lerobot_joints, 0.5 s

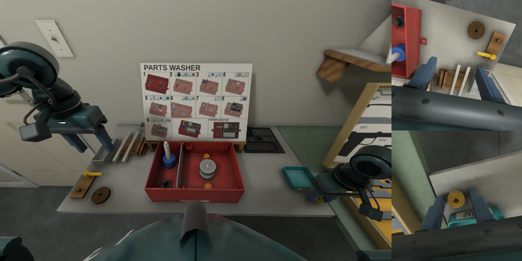R joints 100 97 -120 126 76 -76 33, 287 -411 16, 0 -2 -100, 3 100 -2, 44. L joints 118 69 -102 126 -74 95 -124, 348 273 204, 0 0 -100, 1 100 0, 67. Torso joints 364. Base. Head 0 42. Camera 113 0 478, 74 0 -67, 0 -100 0
{"right_j1.pos": 100.5, "right_j2.pos": 97.2, "right_j3.pos": -119.8, "right_j4.pos": 126.2, "right_j5.pos": 76.3, "right_j6.pos": -76.0, "right_j7.pos": 32.7, "right_grip.pos": 40, "left_j1.pos": 118.3, "left_j2.pos": 68.7, "left_j3.pos": -102.4, "left_j4.pos": 125.6, "left_j5.pos": -73.7, "left_j6.pos": 95.5, "left_j7.pos": -124.2, "left_grip.pos": 60, "t1.pos": 363.8, "forward.pos": 0.0, "left.pos": 0.0, "turn_left.pos": 0.0, "pan.pos": 0.0, "tilt.pos": 42.1}

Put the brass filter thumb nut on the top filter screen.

{"right_j1.pos": 100.3, "right_j2.pos": 97.1, "right_j3.pos": -119.9, "right_j4.pos": 126.2, "right_j5.pos": 76.2, "right_j6.pos": -75.8, "right_j7.pos": 32.3, "right_grip.pos": 4, "left_j1.pos": 118.3, "left_j2.pos": 68.7, "left_j3.pos": -102.4, "left_j4.pos": 125.6, "left_j5.pos": -73.7, "left_j6.pos": 95.5, "left_j7.pos": -124.2, "left_grip.pos": 60, "t1.pos": 363.8, "forward.pos": -0.2, "left.pos": 0.1, "turn_left.pos": 0.0, "pan.pos": 0.0, "tilt.pos": 42.1}
